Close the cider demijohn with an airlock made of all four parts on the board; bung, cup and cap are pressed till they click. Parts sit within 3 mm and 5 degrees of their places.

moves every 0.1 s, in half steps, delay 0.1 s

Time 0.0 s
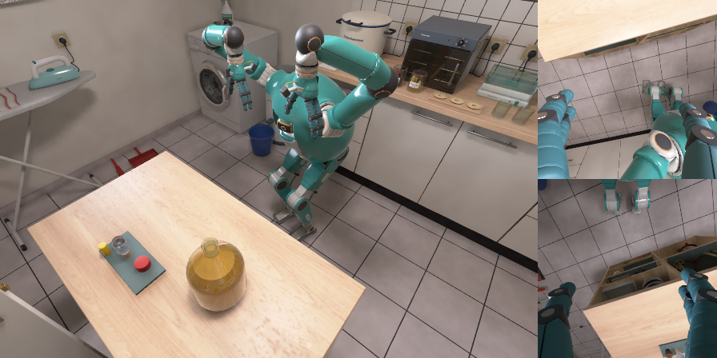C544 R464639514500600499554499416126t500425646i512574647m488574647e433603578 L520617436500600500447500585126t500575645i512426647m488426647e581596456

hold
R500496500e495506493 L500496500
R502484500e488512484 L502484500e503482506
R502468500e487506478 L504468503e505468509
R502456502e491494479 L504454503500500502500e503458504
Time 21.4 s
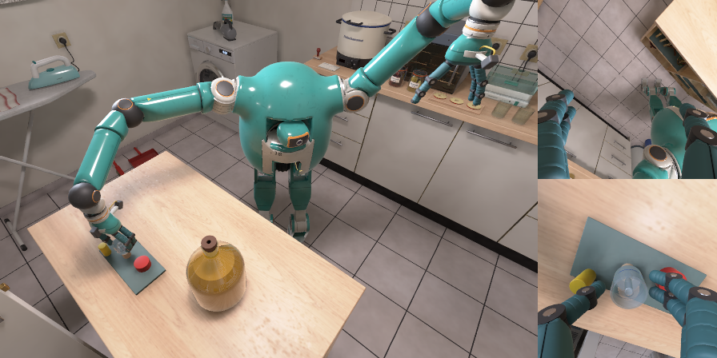C544 R372695377502600499598498479052t500465645i512534647m488534647e381618448 L605584412500600499400500499126t500575645i512426647m488426647e615559479

Rt500512500i500488500m500488500
Rt500505500i500496500m500497500
Rt500507498i500496498m500494498
Rt500517494i500488496m500486495
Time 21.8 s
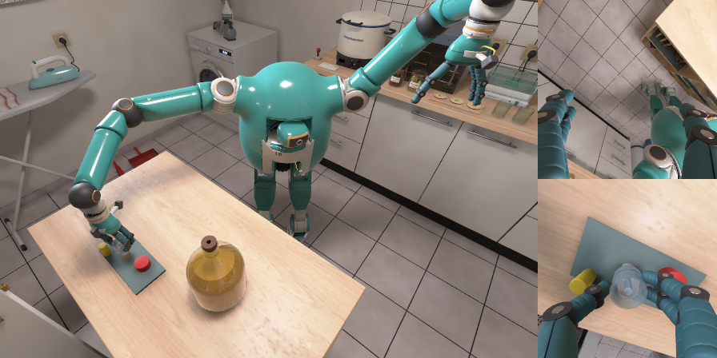C544 R372695377502600499598498479036t500473646i512526647m488526647e381618448 L605584412500600500400500499126t500575645i512426647m488426647e615559479

Rt500527489i500480493m500478492
Rt500526489
Rt500527488i500479493m500477492
Rt500526489
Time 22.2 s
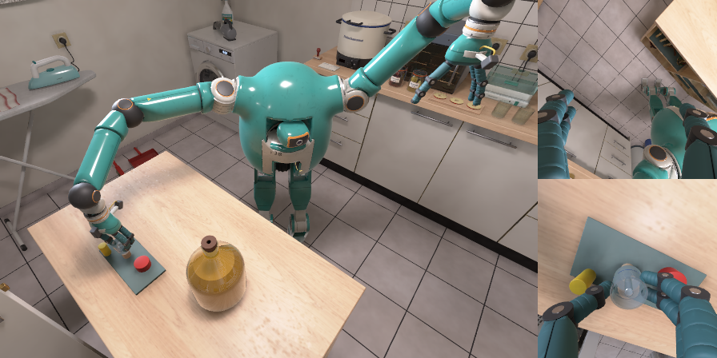C544 R372695377502600499598498479033t500475645i512524646m488525646e381618448 L605584412500600500400500499126t500575645i512426647m488426647e615559479

R500492500
R500480500
R500462498
R502448498
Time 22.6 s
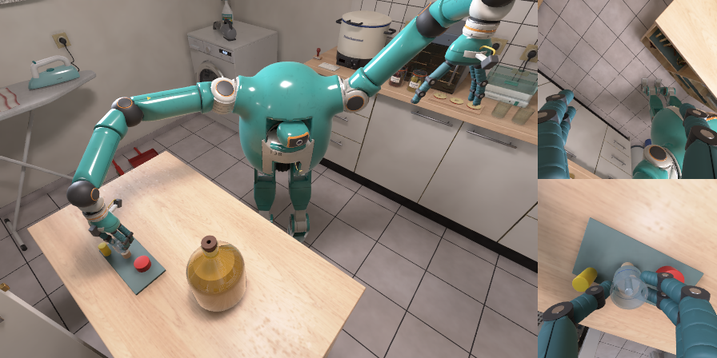C544 R372691377502600499598498479033t500475645i512524646m488525646e381617448 L605584412500600500400500499126t500575645i512426647m488426647e615559479

R515432496
R532418490
R551414483e509468491
R565418478e514468486
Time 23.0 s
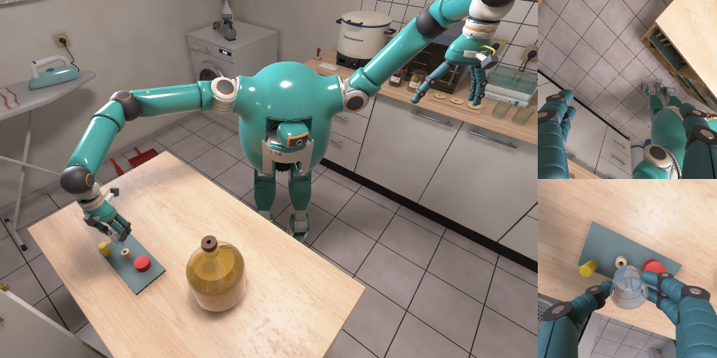C544 R379675375502600499598497479033t500475645i512524646m488525646e382611449 L605584412500600500400500499126t500575645i512426647m488426647e615559479

R574424478
R578428476500500498500
R580434474
R584434473
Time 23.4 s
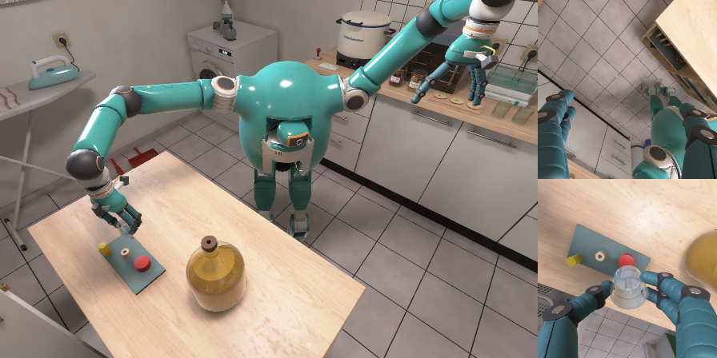C544 R395659370503600499598497479033t500475645i512524646m488525646e386606444 L605584412500600500400500499126t500575645i512426647m488426647e615558479

R586438473
R586440473
R588442473
R588444473e547474454
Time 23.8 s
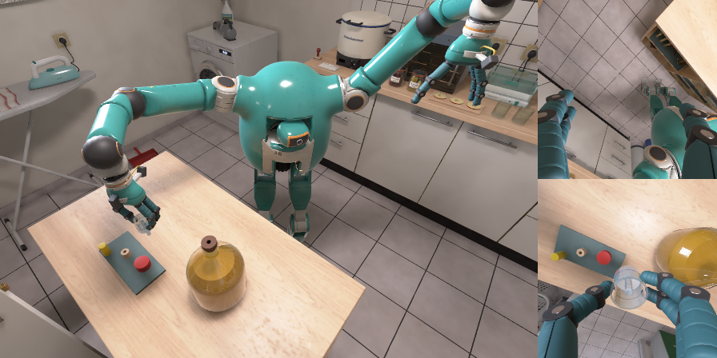C544 R416644364503600499598497479033t500475645i512524646m488525646e393603435 L605584412500600500400500499126t500575645i512426647m488426647e615558479

R591448472
R593450472
R595454472
R595456472
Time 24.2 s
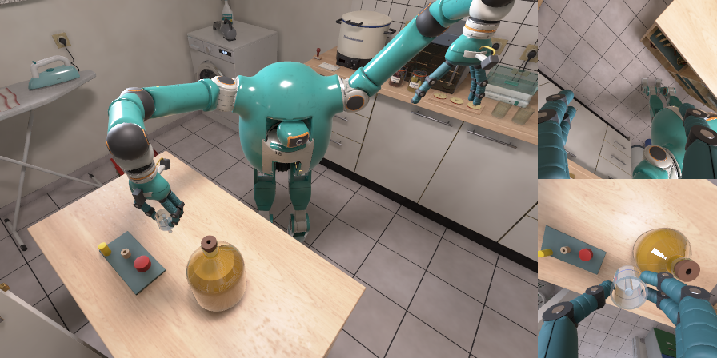C544 R433635358503600499598497479033t500475645i512524646m488525646e405598424 L605584412500600500400500499126t500575645i512426647m488426647e615558479

R590462474
R584472477
R567482481
R550492485
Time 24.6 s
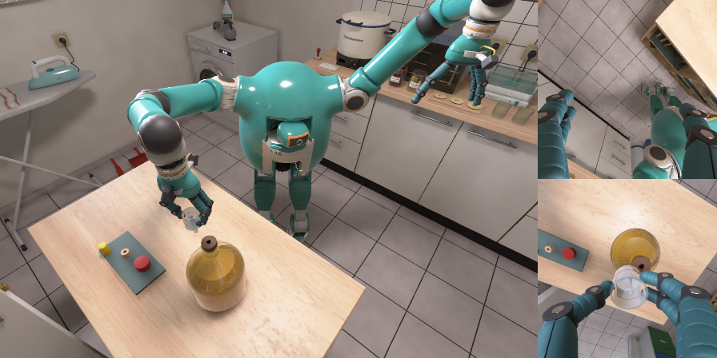C544 R451628353503600500598497479033t500475645i512524646m488525646e419595417 L605584412500600500400500499126t500575645i512426647m488426647e615558479

R530496490
R513500496
hold
hold
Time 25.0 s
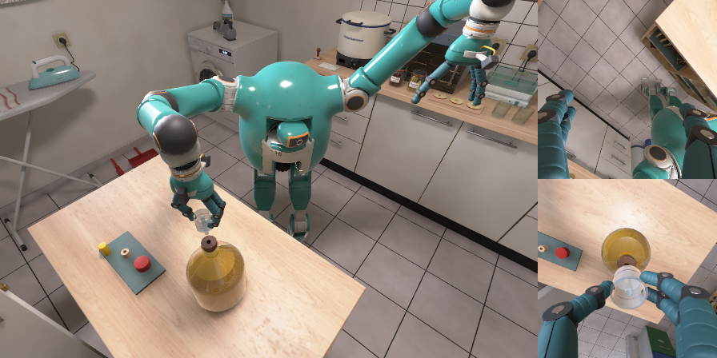C544 R455628352504600499598496479033t500475645i512524646m488525646e423595415 L605584412500600500400500499126t500575645i512426647m488426647e615558479

hold
hold
R500514500e496498501
R500528500500500502500
R500532498
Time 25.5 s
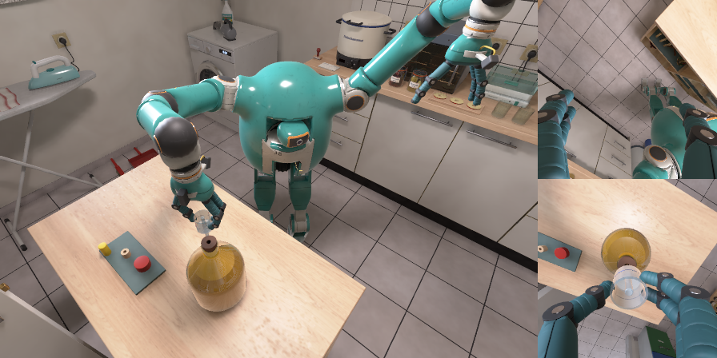C544 R455631352503600499598497479033t500475645i512524646m488525646e422595415 L605584412500600499400500499126t500575645i512426647m488426647e615558479

R500532498
R500526500
R500522500
R500520500
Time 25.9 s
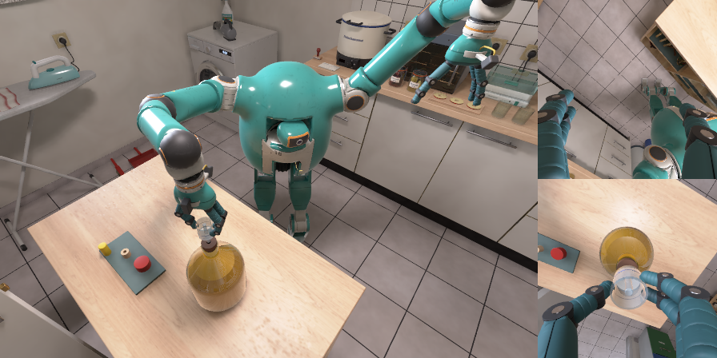C544 R455637352503600499598497479033t500475645i512524646m488525646e420598415 L605584412500600500400500499126t500575645i512426647m488426647e615558479

R500520500
R500522500
R500522500
R500520500
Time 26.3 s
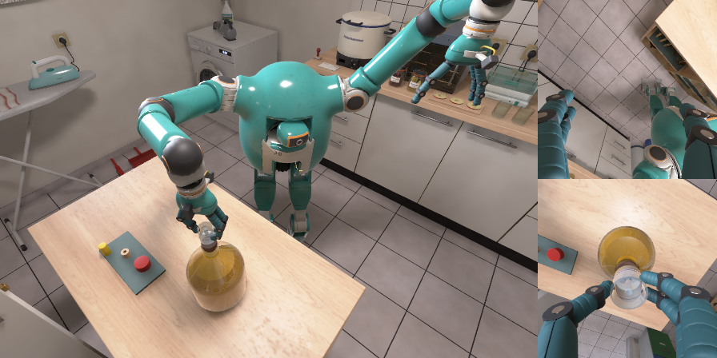C544 R455641352503600499598497479032t500475645i512524646m488525646e419601415 L605584412500600499400500499126t500575645i512426647m488426647e615558479

R500520500
R500528500
R500534500
R498534500
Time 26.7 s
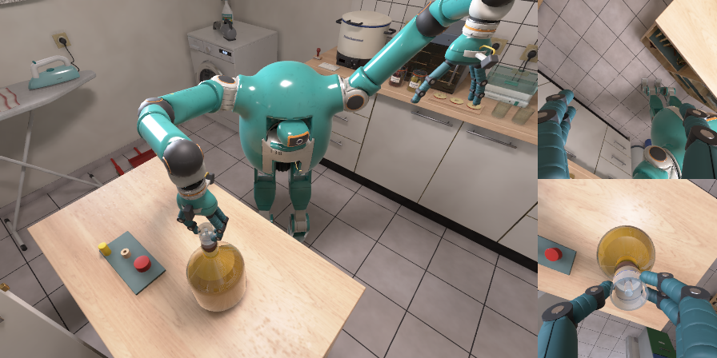C544 R455642352503600498598496479032t500475644i512524645m488524646e418601415 L605584412500600499400500499126t500575645i512426647m488426647e615558479

hold
R498530500504500503500
hold
R498526500
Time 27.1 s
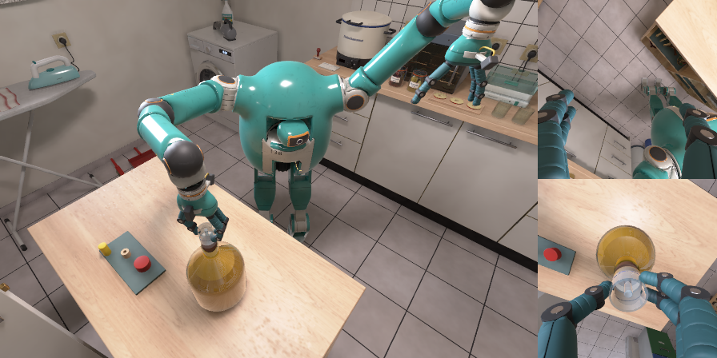C544 R455642352503600498598496479032t500474644i512523645m488524645e418602415 L606585412500600500400500499126t500575645i512426647m488426647e615558479

R498516500
R498504500
R498498500
R500494500
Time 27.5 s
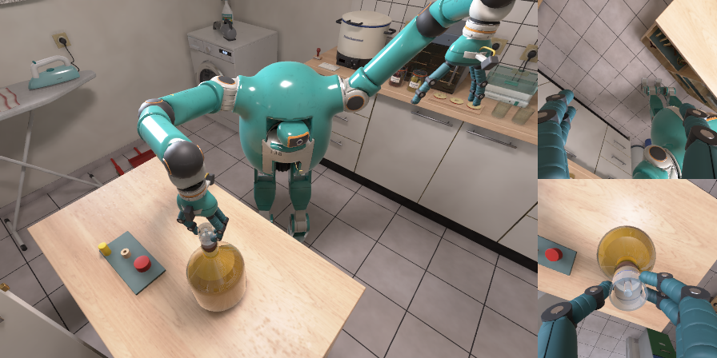C544 R455642352503600499598497479032t500474644i512523645m488524646e419601415 L605585412500600500400500499126t500575645i512426647m488426647e615559479

hold
hold
hold
hold
R498496500t500521493i500485496m500484496
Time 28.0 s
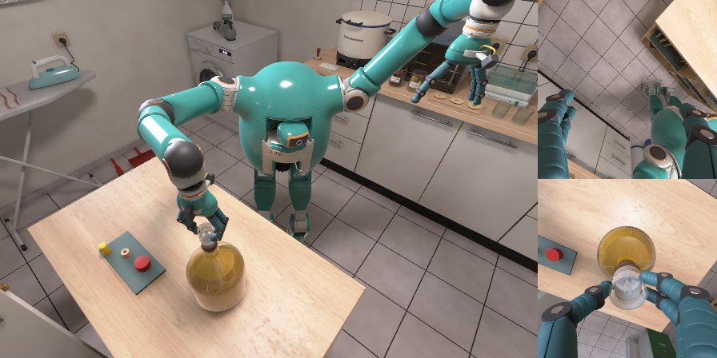C544 R455642352503600499598497479033t500474645i512524646m488524646e419601415 L605584412500600499400500499126t500575645i512426647m488426647e615558479

R498492500t500507498i500495499m500494499
R498482500t500499500i500501500m500501500
R496468501t500498500i500501500m500501500
R485454504t500497499i500502499m500502499
R468452510t500496500i500502499m500503499
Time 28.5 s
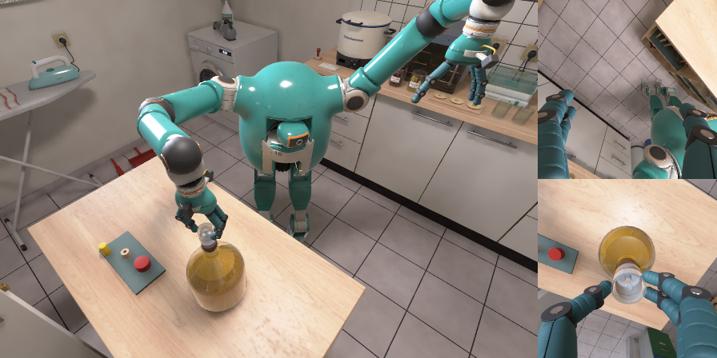C544 R454637352503600499598497479038t500473645i512527647m488528647e420598415 L605584412500600499400500499126t500575645i512426647m488426647e615558479

R439458516t500492501i500509500m500508500e471476522
R416470521t500493501e453482532
R402486525t500494501e440496540
R397500529t500497500m500503500e438504540
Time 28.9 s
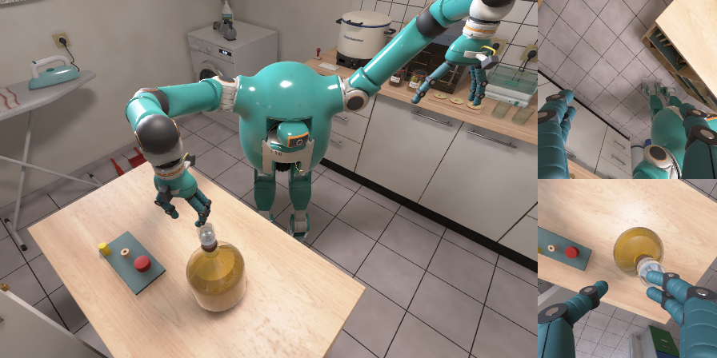C544 R440628356502600499598497479052t500465645i512534646m488534646e411595422 L605584412500600500400500499126t500575645i512426647m488426647e615558479

R397512529e440508542
R398518527
R400526527
R400532527
